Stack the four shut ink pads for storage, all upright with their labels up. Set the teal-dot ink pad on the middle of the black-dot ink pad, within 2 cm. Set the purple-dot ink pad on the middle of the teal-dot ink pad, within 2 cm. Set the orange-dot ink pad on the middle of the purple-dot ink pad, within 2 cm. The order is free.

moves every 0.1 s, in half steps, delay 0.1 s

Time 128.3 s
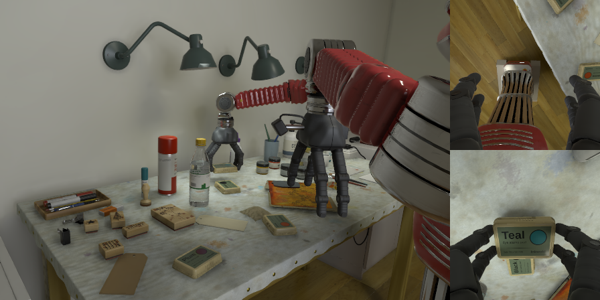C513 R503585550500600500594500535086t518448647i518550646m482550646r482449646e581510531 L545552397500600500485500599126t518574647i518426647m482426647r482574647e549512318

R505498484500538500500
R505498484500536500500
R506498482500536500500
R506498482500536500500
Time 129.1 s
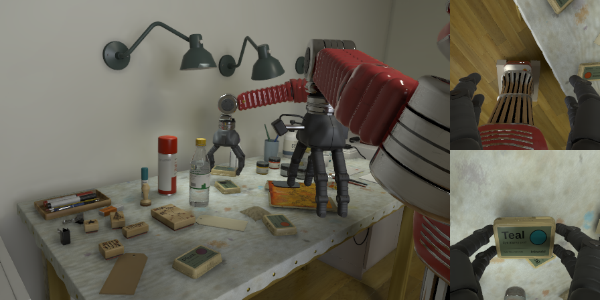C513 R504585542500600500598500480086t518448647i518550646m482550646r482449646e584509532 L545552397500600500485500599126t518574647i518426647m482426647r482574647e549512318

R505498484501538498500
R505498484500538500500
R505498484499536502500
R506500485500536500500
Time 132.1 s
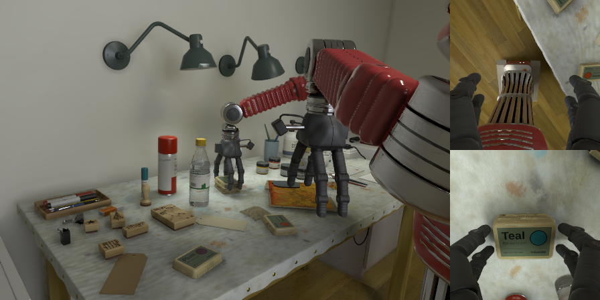C513 R507591529499600500540500409101t519441647i518558647m482558647r482440647e585504530 L545552397500600500485500599126t518574647i518426647m482426647r482574647e549512318

R501478498t500497500i500503500m500504500r500498500
R505460496t500496500i500504500r500497500
R522452478496496502500
R539452456491490504500
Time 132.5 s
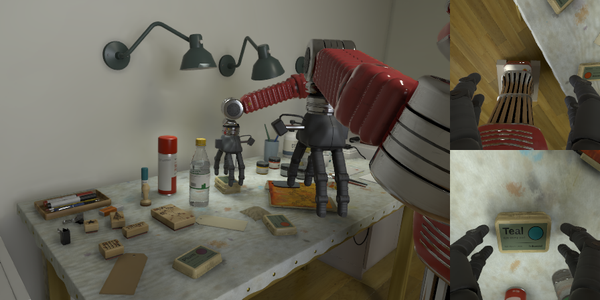C513 R508586528499600499541500409107t519438647i518561647m482562647r482438647e586502530 L545552397500600500485500599126t518574647i518426647m482426647r482574647e549512318

R549468443484484507500e561492515
R550488441480480511500e562494513
R546498437478478515500
R539498433477476516500
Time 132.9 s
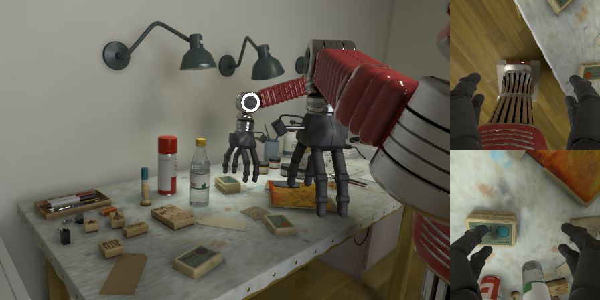C513 R518581515493599487552492415109t519437647i518562647m482562647r482438647e598500533 L545552397500600500485500599126t518574647i518426647m482426647r482574647e549512318

R529498429475476515500
R519498428474476517500
R509498424471476513500
R500496419468478511500
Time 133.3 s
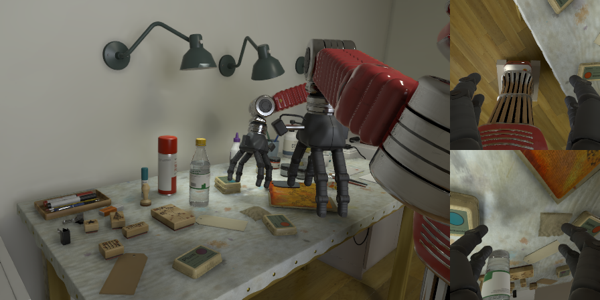C513 R523581499485593467568486428109t519437647i518562647m482562647r482438647e608501535 L545552397500600500485500599126t518574647i518426647m482426647r482574647e549512318

R490496413471480506500
R483496402472480500500
R477496408481484493500
R475496423492490493500
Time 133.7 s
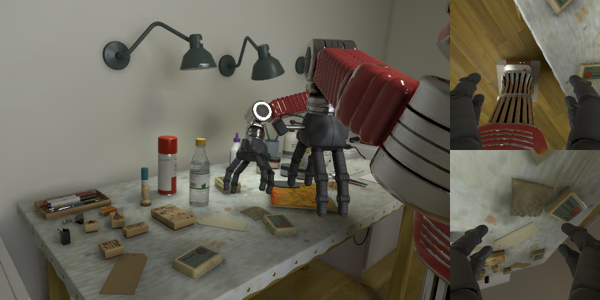C513 R521580481488584448577475442109t519437647i518562647m482562647r482438647e604513538 L545552397500600500485500599126t518574647i518426647m482426647r482574647e549512318

R475496432500494493500e437640493
R474496434506496494500
R470494427514498496500
R471496423519498495500
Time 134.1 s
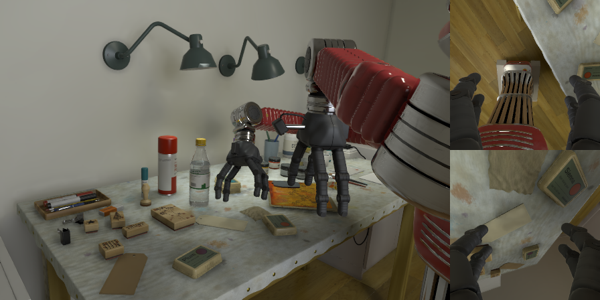C513 R515580466495584446579470447109t519437647i518562647m482562647r482438647e589541537 L545552397500600500485500599126t518574647i518426647m482426647r482574647e549511318

R466492418526498494500
R465492408534500494500
R464492403537500496500e373510401
R464492403538500499500e384474405
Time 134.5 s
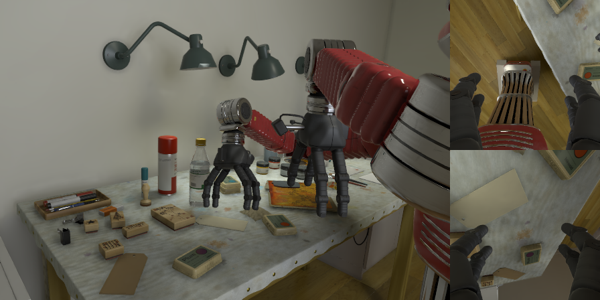C513 R507580445500594466578479442109t519437647i518562647m482562647r482438647e564558520 L545552397500600500485500599126t518574647i518426647m482426647r482574647e549512318

R464490403537500500500e398448404
R462488397536498502500e406432395
R465490401529496503500e423430398
R468494416518496501500e447438416
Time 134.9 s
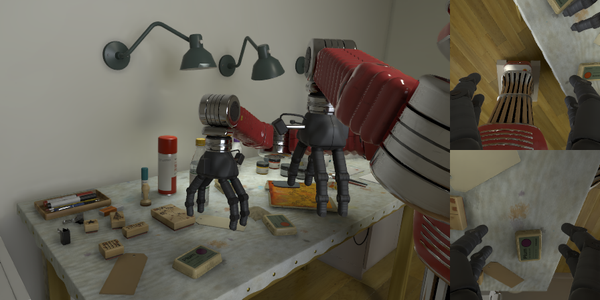C513 R499579425501600493579495439109t519437647i518562647m482562647r482438647e541548498 L545552397500600500485500599126t518574647i518426647m482426647r482574647e549512318

R474494437509496501500e465448436
R484496456503498502500e481460461
R492496474e490474478
R497496489e497490494
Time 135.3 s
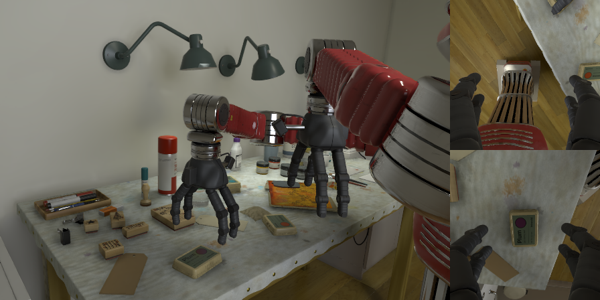C513 R493578412500600500580500440109t519437647i518562647m482562647r482438647e532537483 L545552397500600500485500599126t518574647i518426647m482426647r482574647e549512318

hold
hold
hold
R498512499t500505500i500497500m500497500r500503500
R495528497t500508500i500493500m500494500r500507500
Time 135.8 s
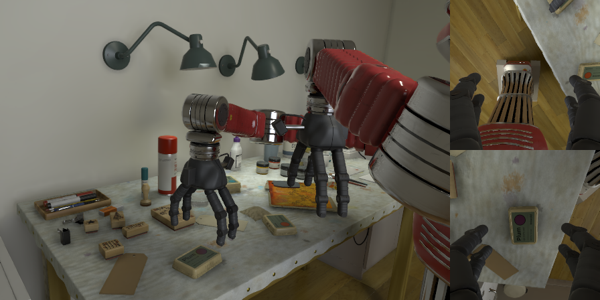C513 R493578412500600499580500440109t519437647i518562647m482562647r482438647e532535482 L545552397500600500485500599126t518574647i518426647m482426647r482574647e549512318

R492546493t500511500i500490500m500491500r500510500
R492556493500498500500t500509500i500489500m500489500r500511500
R496556495t500506500i500489500m500489500r500511500
R500546500t500504500i500489500m500489500r500511500
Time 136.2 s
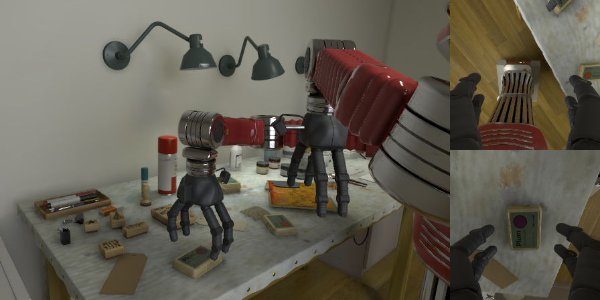C513 R491588410500600499581499441088t519448647i518553647m482553647r482447647e532540481 L545552397500600500485500599126t518574647i518426647m482426647r482574647e549512318

R502534501t500504500i500489500m500489500r500511500
R502522501t500506500i500489500m500488500r500512500
R501510498t500508500i500495500m500495500r500505500
Rt500508500i500501500m500501500r500500501
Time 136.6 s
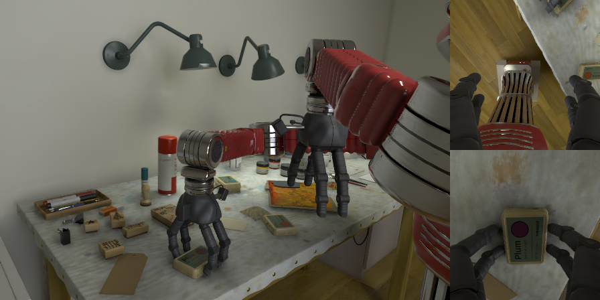C513 R491596410500600499581499441070t519454647i518540647m482540647r482460646e532544481 L545552397500600500485500599126t518574647i518426647m482426647r482574647e549512318

Rt500508500i500501500m500501500r500500501
Rt500500499i500498500m500497500r500502500
Rt500505499i500486498m500486498r500511498
Rt500511498i500477496m500477496r500521496
Rt500517497i500473494m500474494r500526494
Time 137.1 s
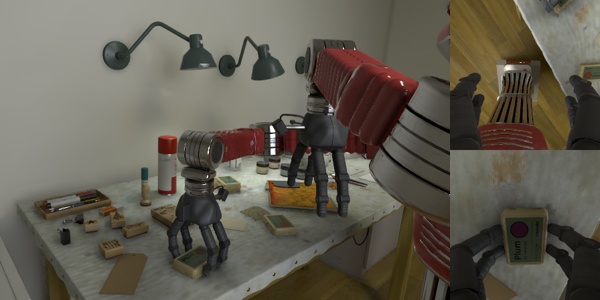C513 R491596410500600499581500441063t519460646i518539646m482539647r482460646e532544481 L545552397500600500485500599126t518574647i518426647m482426647r482574647e549512318

Ri500475495r500526495
Ri500476495
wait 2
R502482501
R504460505
R512432519500496500500
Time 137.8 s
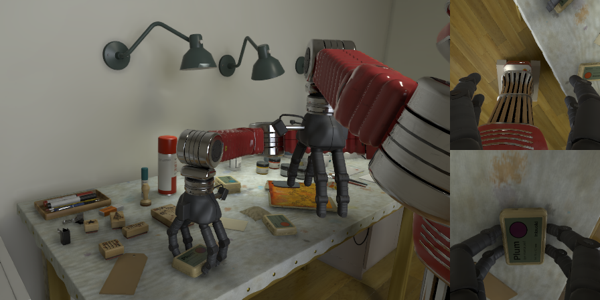C513 R491594410500600499581499441060t519461646i518537646m482537646r482461646e532543481 L545552397500600500485500599126t518574647i518426647m482426647r482574647e549512318

R524422539500492500500
R536438565500484500500
R548460585500476500500
R555478597500474500500
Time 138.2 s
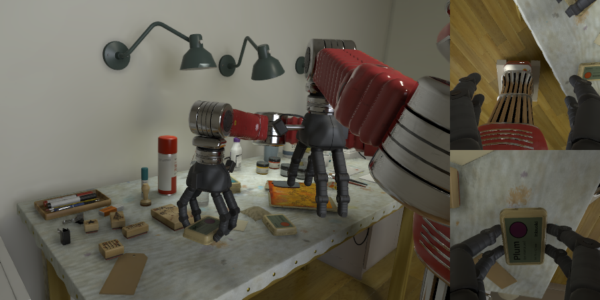C513 R497581421500600499586500449060t519461646i518537646m482537646r482461646e535538489 L545552397500600500485500599126t518574647i518426647m482426647r482574647e549512318

R555490597500474500500
R556496599501472498500
R556498599501472498500
R554496598501472498500e578490580
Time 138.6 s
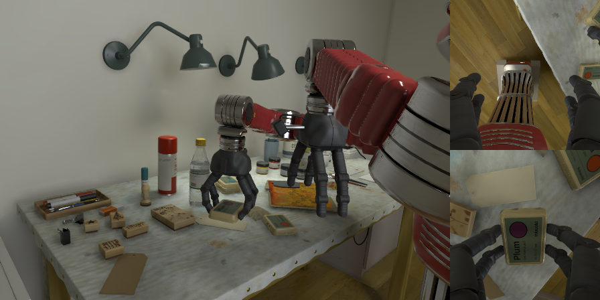C513 R507579439500600499593500464060t519461646i518537646m482537646r482461646e548537509 L545552397500600500485500599126t518574647i518426647m482426647r482574647e549512318

R551496599501472498500e584486574
R548496601501472498500
R543498606500472500500
R533498607500474500500
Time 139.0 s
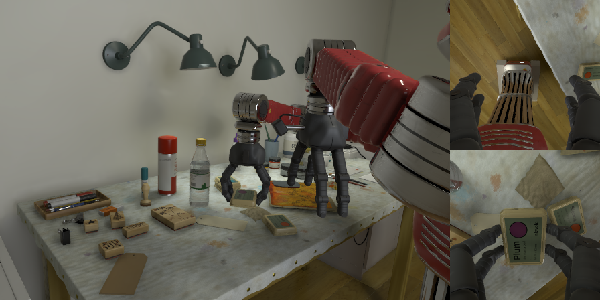C513 R519579464500600499599500488060t519461646i518537646m482537646r482461646e566535526 L545552397500600500485500599126t518574647i518426647m482426647r482574647e549512318

R526498607500474500500
R514496607501472498500
R505496607503472499500
R493496595502476501500
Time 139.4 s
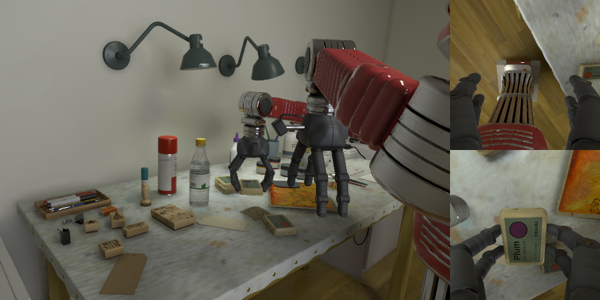C513 R523579487501600499600499508060t519461646i518537646m482537646r482461646e586533536 L545552397500600500485500599126t518574647i518426647m482426647r482574647e549512318

R488498581500480500500
R487498555500486500500
R488496537502490501500
R493496517
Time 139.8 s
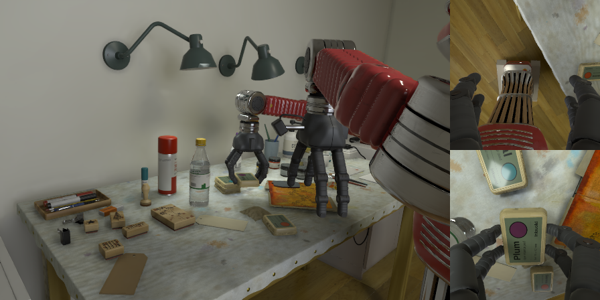C513 R521580502501600499598500520060t519461646i518537646m482537646r482461646e594531538 L545552397500600500485500599126t518574647i518426647m482426647r482574647e549512318

R500498504
hold
hold
R495496513500496500500
R487496527500492500500
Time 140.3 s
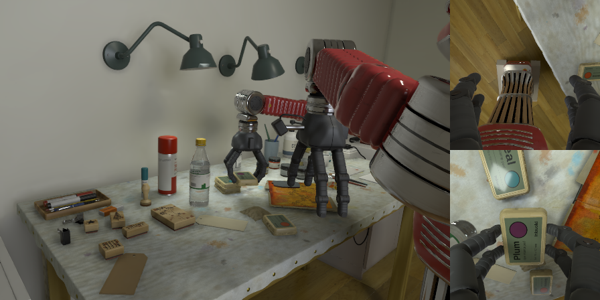C513 R520580504500600500597500522060t519461646i518537646m482537646r482461646e594531538 L545552397500600500485500599126t518574647i518426647m482426647r482574647e549512318

R477498544500488500500
R469498561500484500500
R465500568500482500500
R467504564500484500500
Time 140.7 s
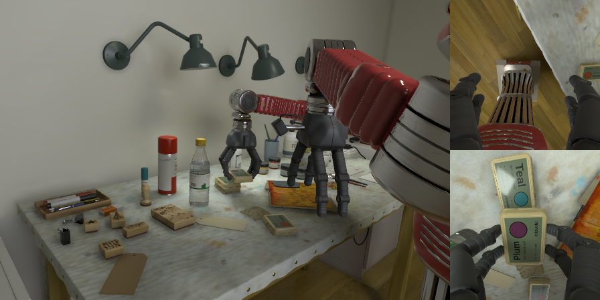C513 R515579513501600500595499531060t519461646i518537646m482537646r482461646e592532538 L545552397500600500485500599126t518574647i518426647m482426647r482574647e549512318

R471508557502488501500
R476514549502492501500
R484520532
R490524522
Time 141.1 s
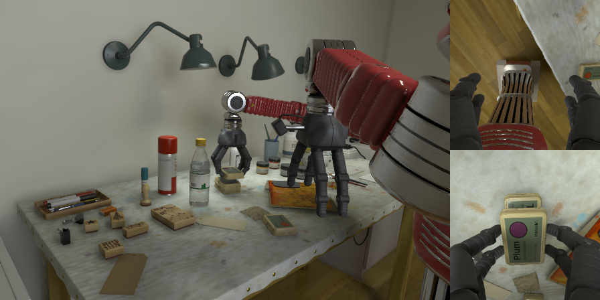C513 R509582526501600500592499540060t519461646i518537646m482537646r482461646e589533537 L545552397500600500485500599126t518574647i518426647m482426647r482574647e549512318

R497520510
R501514503
R503506499
hold
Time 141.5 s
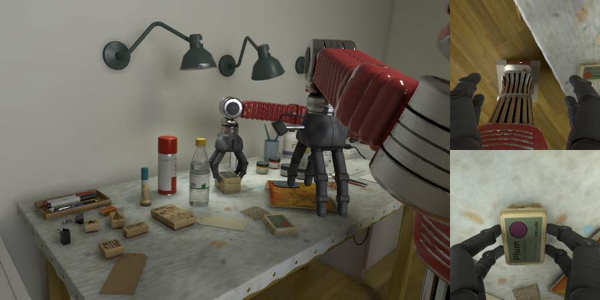C513 R507587529501600500592499540060t519461646i518537646m482537646r482461646e588534537 L545552397500600500485500599126t518574647i518426647m482426647r482574647e549512318

hold
Rt500512499i500482497m500482497r500520497
R502498501t500504500i500494500m500494500r500507500
Rt500499500i500501500m500501500r500499500
hold
Rt500499500
Ri500501500m500501500r500499500
Rt500497500i500503500m500503500r500497500
Rt500493500i500508500m500508500r500493500
Rt500493500
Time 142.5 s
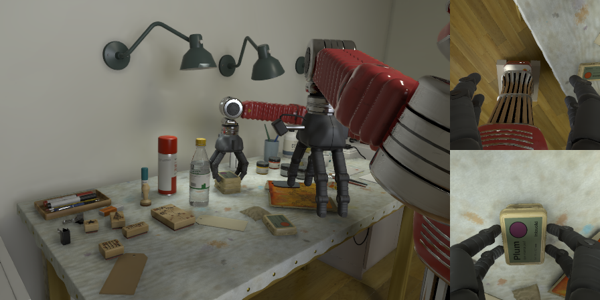C513 R507587529501600500592499540065t519458646i518540646m482540646r482458646e588534537 L545552397500600500485500599126t518574647i518426647m482426647r482574647e549512318

Rt500497500i500505500m500505500r500497500
R501492498
R503478499t500498500i500504500m500504500r500497500
R505462496t500494500i500507500m500507500r500493500
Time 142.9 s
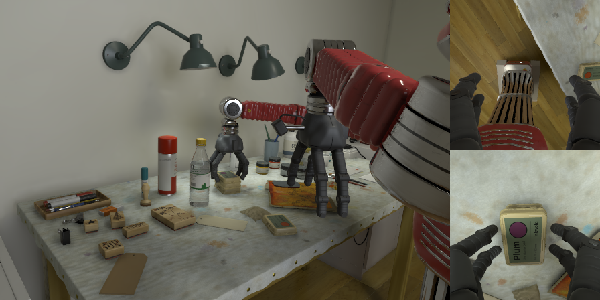C513 R507587529501600500592499540078t519452646i518546646m482546647r482453646e588534537 L545552397500600500485500599126t518574647i518426647m482426647r482574647e549512318

R514452476t500491500i500510500m500510500r500490500
R527448449502502501500t500489500i500511500m500511500r500489500
R540464426503506502500t500490500i500510500m500510500r500490500
R548480410503508502500
